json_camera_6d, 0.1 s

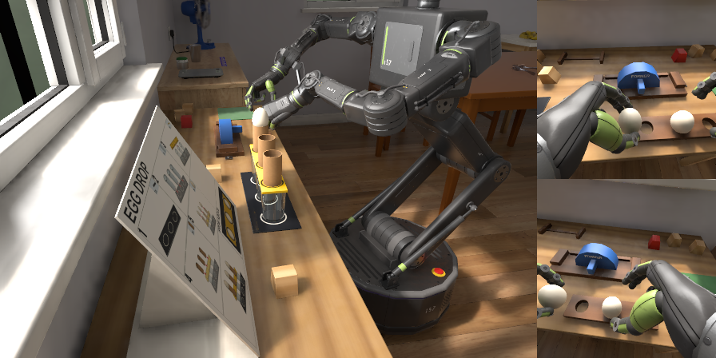R -26 -266 1356, -1 100 -8, -100 0 3, 61, tips 15 9 125, 23 84 126, 6 84 126, -10 40 66, -21 39 59. L 1 -186 1241, -22 47 86, 92 -19 34, 38, tips 15 -20 124, 24 -72 125, 6 -73 125, -10 -40 60, -21 -40 54. Base. Camera 482, -1 -89 -46
{"right": {"position": [-0.026, -0.266, 1.356], "rotation": [-0.030, -0.081, -0.996, -1.000, -0.003, 0.031], "gripper": 0.061, "thumb": [0.015, 0.009, 0.125], "index": [0.023, 0.084, 0.126], "middle": [0.006, 0.084, 0.126], "ring": [-0.010, 0.040, 0.066], "little": [-0.021, 0.039, 0.059]}, "left": {"position": [0.001, -0.186, 1.241], "rotation": [-0.318, -0.863, 0.391, 0.922, -0.186, 0.340], "gripper": 0.038, "thumb": [0.015, -0.020, 0.124], "index": [0.024, -0.072, 0.125], "middle": [0.006, -0.073, 0.125], "ring": [-0.010, -0.040, 0.060], "little": [-0.021, -0.040, 0.054]}, "base": [0.000, 0.000, 0.000]}

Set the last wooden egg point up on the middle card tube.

{"right": {"position": [-0.026, -0.265, 1.355], "rotation": [-0.030, -0.080, -0.996, -1.000, -0.003, 0.031], "gripper": 0.061, "thumb": [0.015, 0.008, 0.125], "index": [0.023, 0.084, 0.126], "middle": [0.006, 0.085, 0.125], "ring": [-0.010, 0.041, 0.065], "little": [-0.021, 0.039, 0.059]}, "left": {"position": [0.017, -0.182, 1.188], "rotation": [-0.371, -0.852, 0.371, 0.893, -0.216, 0.396], "gripper": 0.023, "thumb": [0.016, -0.026, 0.124], "index": [0.023, -0.070, 0.124], "middle": [0.006, -0.070, 0.125], "ring": [-0.010, -0.041, 0.059], "little": [-0.021, -0.041, 0.054]}, "base": [0.000, 0.000, 0.000]}
